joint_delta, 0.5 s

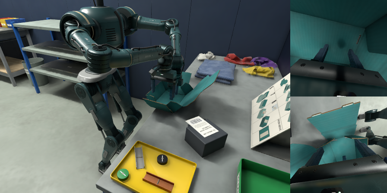R joints 79 33 -88 97 80 -87 -23, 467 -126 918, 1 -1 -100, -100 6 -1, 101. L joints 87 13 -118 80 92 -61 64, 475 46 815, 1 0 -100, 6 100 0, 63. Torso joints 418. Base. Camera 730 -848 1341, -39 77 -50, 89 45 0

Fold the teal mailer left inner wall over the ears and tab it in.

R479492493481486519492502 L487492492486495504495501 T499 B500500500
